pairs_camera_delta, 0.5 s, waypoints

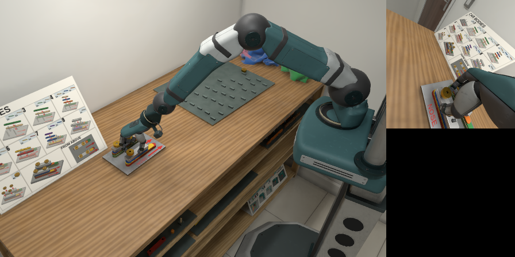R -215 77 1235, -4 77 64, -100 -8 4, 19, tips 15 25 124, 15 73 126, 6 44 73. Base. Camera 924, 3 -77 -64

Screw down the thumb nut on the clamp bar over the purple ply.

position x=-23 y=+6 z=-6 rotation rx=-0.1 ry=-0.5 rz=-0.7 grip=-2 thumb thumb_x=+0 thumb_y=+0 thumb_z=+0 index index_x=+0 index_y=-5 index_z=-1 middle middle_x=+0 middle_y=+0 middle_z=+1 | base forward=+0 left=+0 turn_left=+0.0
